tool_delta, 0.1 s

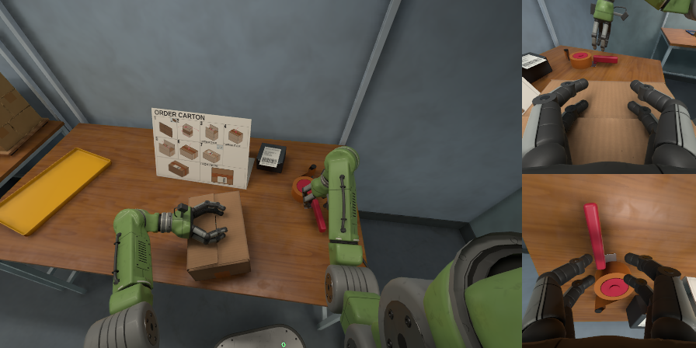R 203 691 450, -6 99 15, -100 -6 -3, 45, tips 18 -31 147, 18 30 146, -18 31 147, -18 -31 147. L -129 656 345, 94 31 18, 19 0 -98, 60, tips 18 38 146, 18 -38 147, -18 -41 147, -18 38 147. Base. Camera 797, 0 77 64, 100 0 0

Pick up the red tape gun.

R497484501505495493501t501500499i500500500m500500500r500500500 L495502501500500499501t500500500i500500499m500492500r500512501 B500500500
